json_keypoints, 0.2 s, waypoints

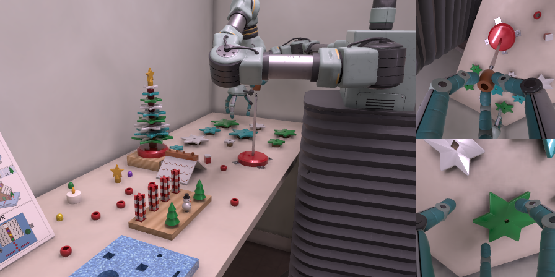R 536 -465 65, 3 2 -100, 91 42 4, 98, tips 0 -58 147, 49 28 147, -49 28 147. L 377 -22 286, -18 -21 -96, 63 72 -28, 23, tips 0 19 146, 17 -10 146, -18 -10 146. Base. Camera 198 1144 455, 27 -91 -30, -96 -29 1
{"right": {"points": [532.6, -467.2, 184.8, 482.8, -489.8, 62.7, 590.1, -440.0, 67.1], "thumb": [0.0, -57.7, 146.8], "index": [49.3, 28.3, 146.9], "middle": [-49.4, 28.3, 146.9]}, "left": {"points": [398.2, 3.0, 401.6, 390.4, -6.6, 280.3, 363.1, -37.8, 292.2], "thumb": [0.0, 18.9, 146.1], "index": [16.8, -9.7, 145.8], "middle": [-17.6, -10.2, 146.0]}, "base": [0.0, 0.0, 0.000]}

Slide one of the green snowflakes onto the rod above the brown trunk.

{"right": {"points": [534.6, -465.7, 166.5, 485.3, -489.3, 44.4, 592.0, -438.7, 48.7], "thumb": [0.0, -58.3, 147.2], "index": [49.6, 28.4, 146.9], "middle": [-49.7, 28.4, 146.9]}, "left": {"points": [403.3, 11.8, 388.7, 386.0, -8.4, 270.8, 368.3, -28.6, 280.3], "thumb": [0.0, 11.6, 142.7], "index": [7.2, -4.3, 141.1], "middle": [-7.3, -4.0, 140.8]}, "base": [-0.5, -0.1, 0.000]}
